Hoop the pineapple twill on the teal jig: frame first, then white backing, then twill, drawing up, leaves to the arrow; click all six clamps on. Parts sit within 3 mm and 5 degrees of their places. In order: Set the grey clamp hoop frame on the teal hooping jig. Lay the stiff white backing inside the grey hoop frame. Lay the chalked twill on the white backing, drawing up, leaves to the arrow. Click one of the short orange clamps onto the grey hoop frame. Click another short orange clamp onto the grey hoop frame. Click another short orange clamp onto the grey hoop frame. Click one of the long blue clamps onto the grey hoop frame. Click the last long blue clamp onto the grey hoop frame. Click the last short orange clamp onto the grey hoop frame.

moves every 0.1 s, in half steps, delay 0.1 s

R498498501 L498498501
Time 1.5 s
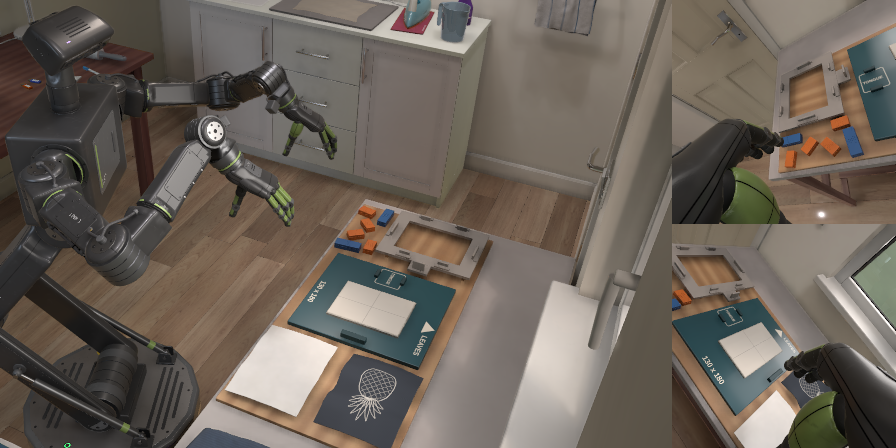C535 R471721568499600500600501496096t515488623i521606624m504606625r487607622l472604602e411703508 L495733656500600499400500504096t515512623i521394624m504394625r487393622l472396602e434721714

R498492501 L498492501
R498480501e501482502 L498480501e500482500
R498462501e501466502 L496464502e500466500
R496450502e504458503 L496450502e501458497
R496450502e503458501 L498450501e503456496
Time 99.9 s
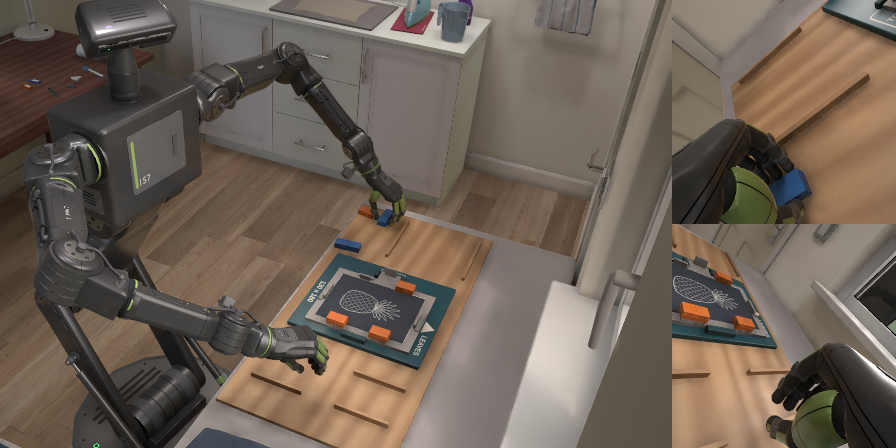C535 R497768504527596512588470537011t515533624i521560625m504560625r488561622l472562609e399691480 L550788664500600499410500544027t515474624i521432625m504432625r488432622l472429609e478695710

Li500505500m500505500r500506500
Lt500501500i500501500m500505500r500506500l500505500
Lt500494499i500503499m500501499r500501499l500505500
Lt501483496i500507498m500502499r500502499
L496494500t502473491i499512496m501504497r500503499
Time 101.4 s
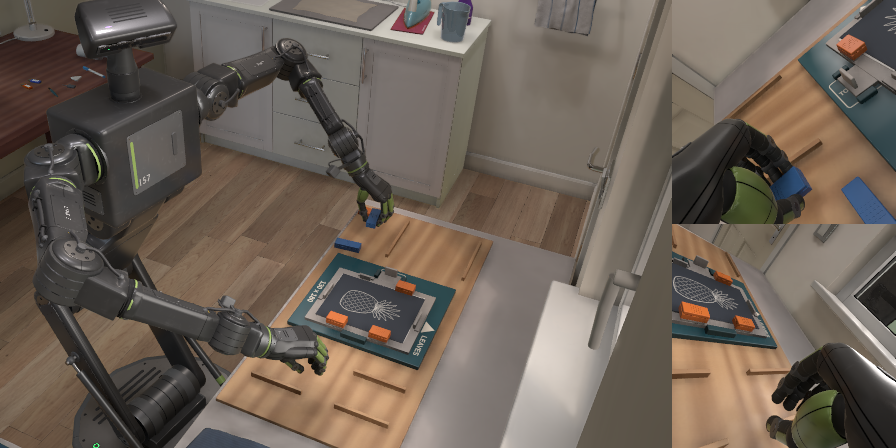C535 R497768504527596512588470537011t515533624i521560625m504560625r488561622l472562609e399691480 L538773639500600500410500543020t517470624i520435626m504436625r487438621l473440609e478692710

L451496401
L451498401
L449500402502498499500
L449498402t499469487i501521493
L449496402
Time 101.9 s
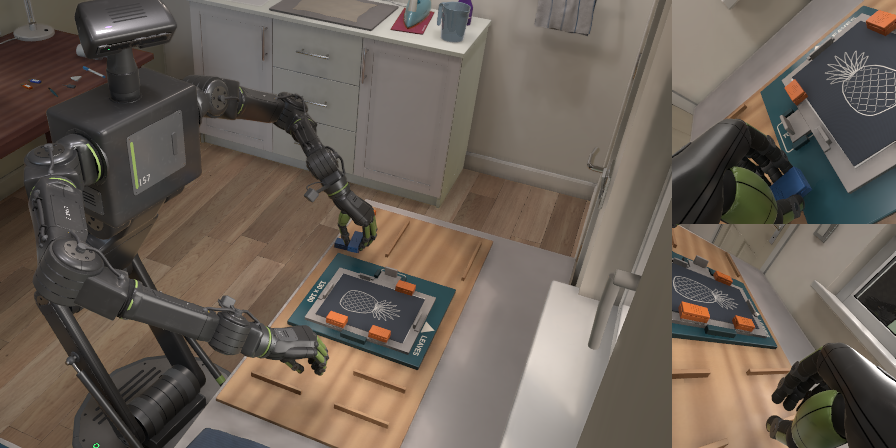C535 R497768504527596512588470537011t515533624i521560625m504560625r488561622l472562609e399691480 L525773612500600500410500543020t516470624i520435625m504436625r488438621l473440609e480725699

L450498404
L450498404
L451500406e514550399
L457504416
L465510435
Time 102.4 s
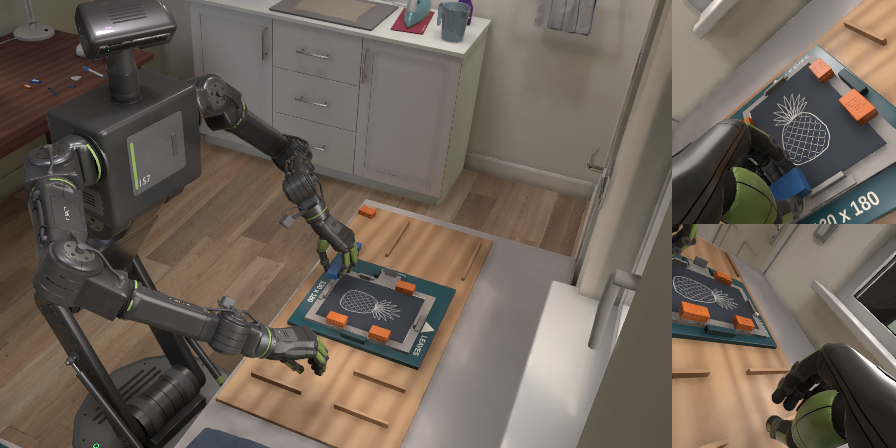C535 R497768504527596512588470537011t515533624i521560625m504560625r488561622l472562609e399691480 L512773585500600500410500543020t515471624i522436626m504436625r488437622l473440609e484744672

L479518461
L491526487
L497518499
hold
L499498503
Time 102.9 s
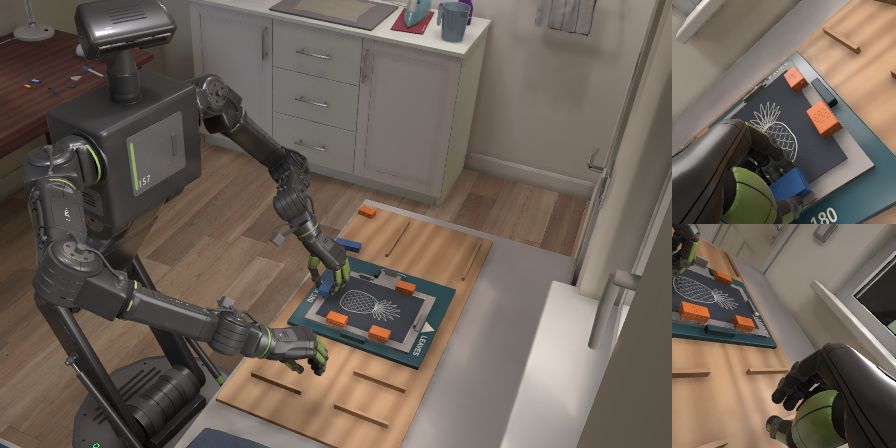C535 R497768504527596512588470537011t515533624i521560625m504560625r488561622l472562609e399691480 L508778578500600500410500543020t515471624i522436626m504436625r488437622l473440609e482750663

hold
hold
L498498501500498500500
L499498503498502501500
L497500504496506502500
L498504505496506502500
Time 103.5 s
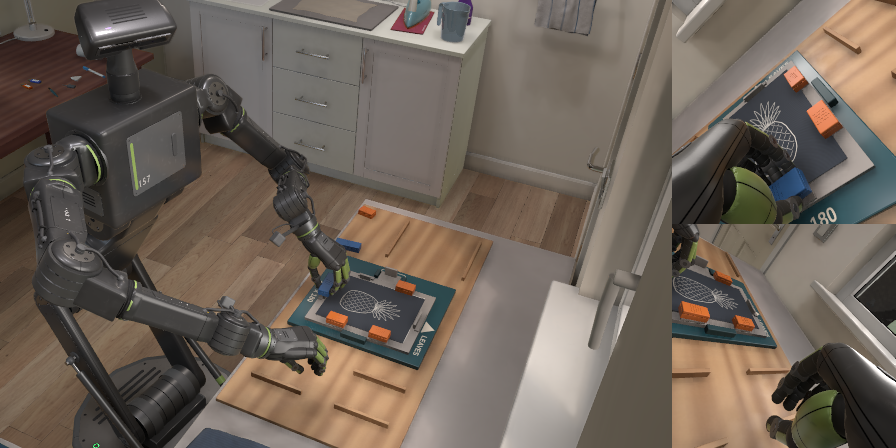C535 R497768504527596512588470537011t515533624i521560625m504560625r488561622l472562609e399691480 L508778578500600500410500543020t515471624i522436626m504436625r488437622l473440609e482750663

L497506504498506501500
L499508503
L498510501
L498510501
L496508502
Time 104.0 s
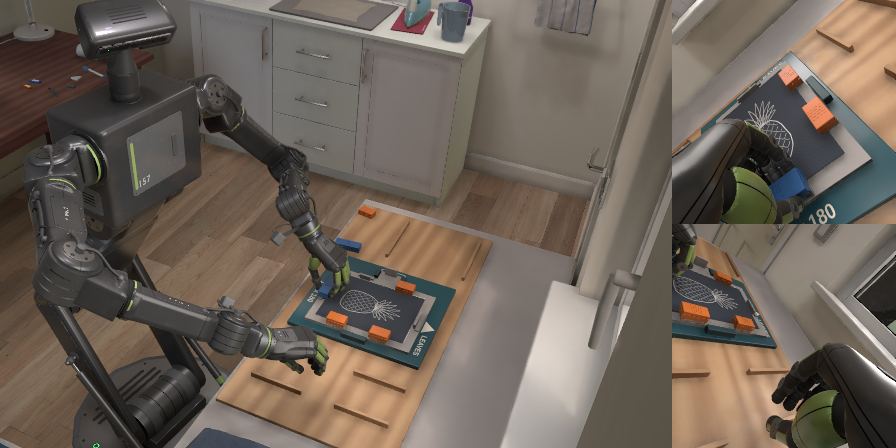C535 R497768504527596512588470537011t515533624i521560625m504560625r488561622l472562609e399691480 L508780578499600498411499546020t515471624i522436626m504436625r488437622l473440609e481749666

L497508504
L496508505
L496512505
L494516506
L492520507501500502500
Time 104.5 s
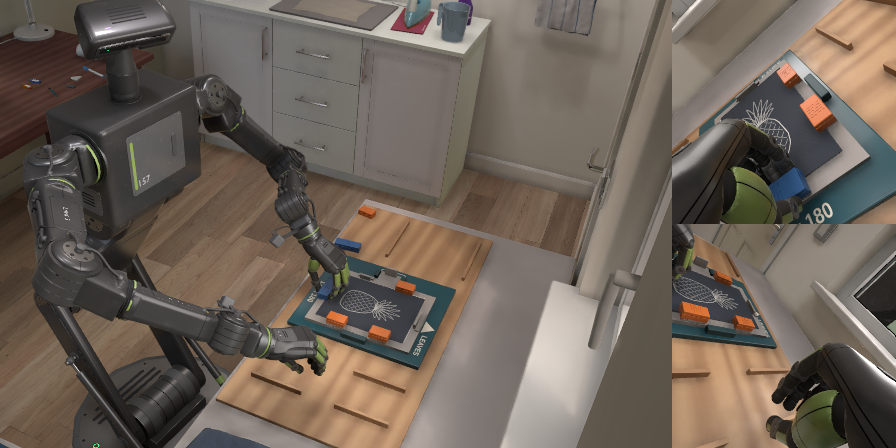C535 R497768504527595512588470537011t515533624i521560625m504560625r488561622l472562609e399691480 L508782578499600498411501546020t515471624i522436626m504436625r488437622l473440609e481750666

L493524508
L491528509t504468487i498519493
L491532509
L490536510
L489540513
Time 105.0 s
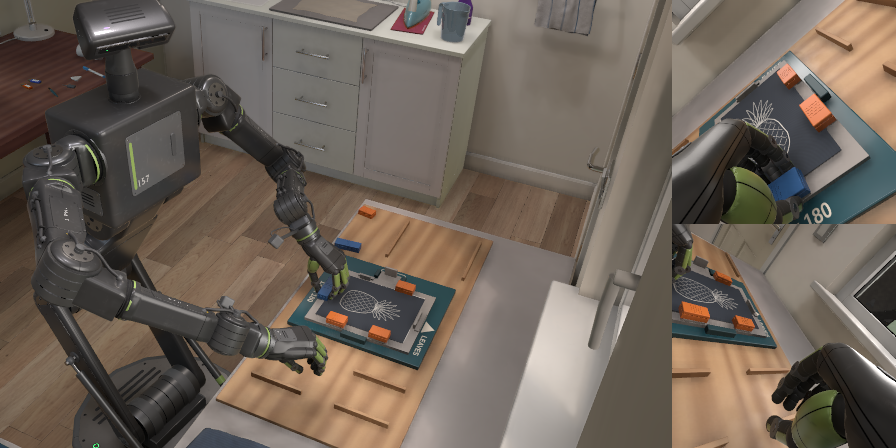C535 R497767504527595512588470537011t515533624i521560625m504560625r488561622l472562609e399691480 L508782578501600497411502546020t515471624i521436625m504436625r488437621l473440609e480750667

L489544513
L501500502501500502500
L499498503502500504500
hold
L497502504
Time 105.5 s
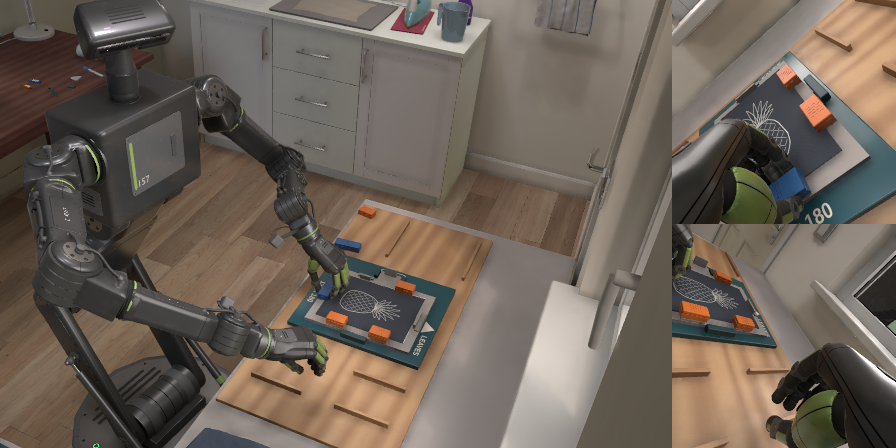C535 R497768504527596512588470537011t515533624i521560625m504560625r488561622l472562609e399691480 L508782578500600497412502547020t515471624i521436625m504436625r488437622l473440609e480750667

hold
hold
L497502504502498504500t503475491i499514496m501507498r500503499
L497500504t501491498i500505499m500503499r500501500
L497498504t500501500i500499500m500499500r500499500l500499500
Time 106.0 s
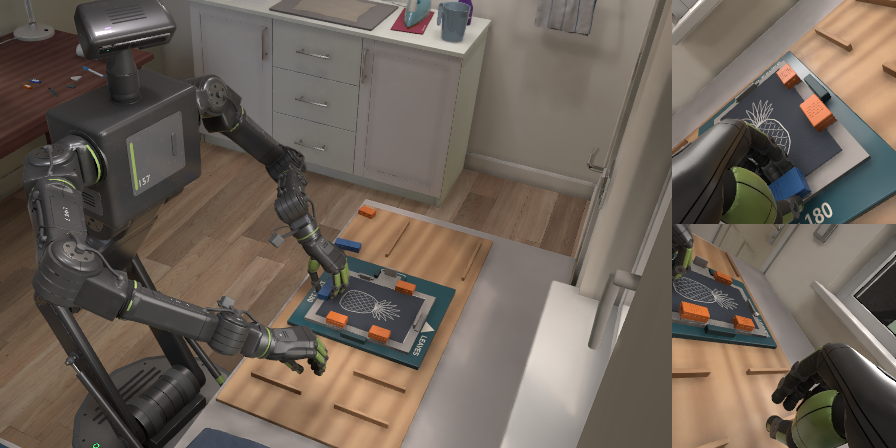C535 R497768504527596512588470537011t515533624i521560625m504560625r488561622l472562609e399691480 L508782578499600497412501547020t515471624i521435626m504436625r488436622l473440609e480750667

L497496504t500503500i500497500m500497500r500497500l500496500
L497484504500502500500t500505500i500496500m500495500r500495500l500494500
L498470505500506500500t500514500i500487500m500488500r500487500l500486501
L502460517500520500500t500511500i500489499l500487500
L508462532502536499500t500506500i500494499m500494500l500489499
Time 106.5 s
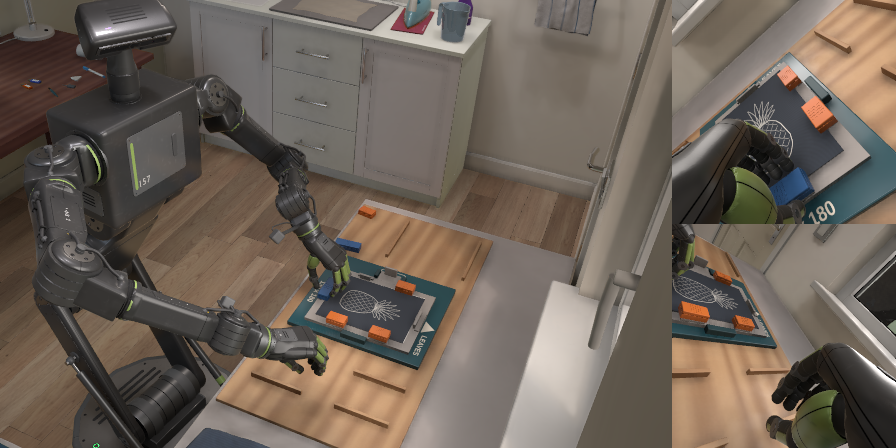C535 R497768504527596512588470537011t515533624i521560625m504560625r488561622l472562609e399691480 L508779579499600498412500548035t515478624i521428626m504428625r488429622l473432610e481749667

L515476558502546499500l500494499
L520490580500550500500i500501500
L523496592500554500500
L522496595500554500500
L521498593498552501500
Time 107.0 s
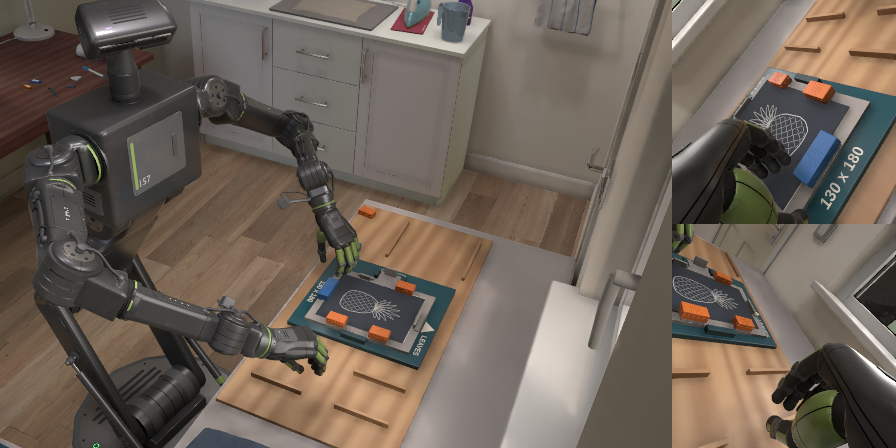C535 R497768504527596512588470537011t515533624i521560625m504560625r488561622l472562609e399691480 L512774596499600499441500581047t515484624i521422625m504422625r488422622l472420609e484730691

L522500591501552502500
L522498588500552500500
L521498584500550500500
L518500584500550500500
L516504580500554500500
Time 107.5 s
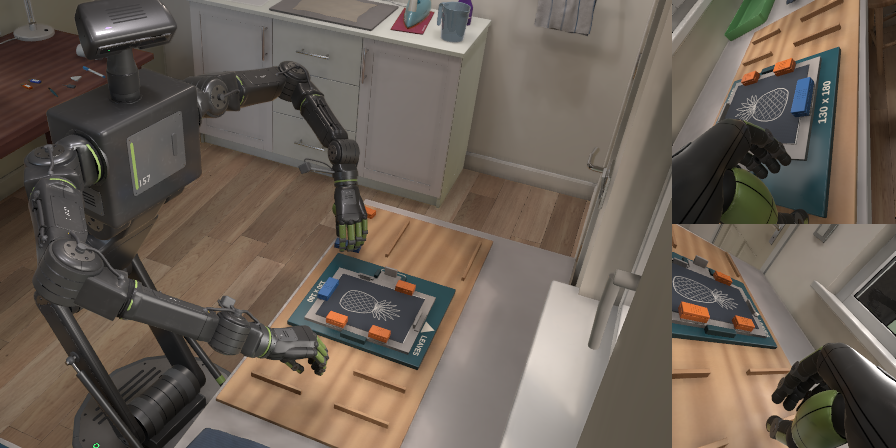C535 R497768504527596512588470537011t515533624i521560625m504560625r488561622l472562609e399691480 L519774621499600500485500599047t515484624i521422625m504422625r488422622l472420609e481705707

L513516561500550500500
L506528540498544501500
L501534518500534500500
L498528505502524499500
L497516499502512499500
